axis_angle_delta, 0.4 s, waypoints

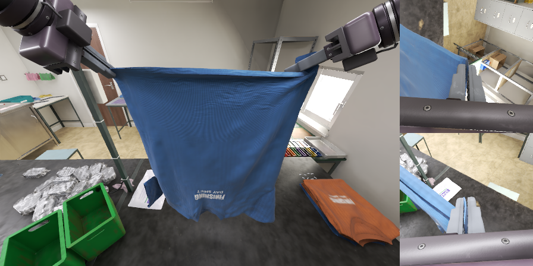R 484 -216 788, 63 53 -57, 64 -76 0, 3. L 480 211 788, 72 -19 -67, 68 5 73, 3. Base. Head 0 32. Camera 144 0 831, 85 0 -53, 0 -100 0

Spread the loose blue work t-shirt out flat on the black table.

right position: 0.0 -0.1 0.0; rotation: -0.92 0.33 0.20 0.2; gripper: 0.0
left position: 0.0 0.0 -0.1; rotation: -0.63 -0.74 0.24 0.1; gripper: 0.0
head: 0.0 0.1
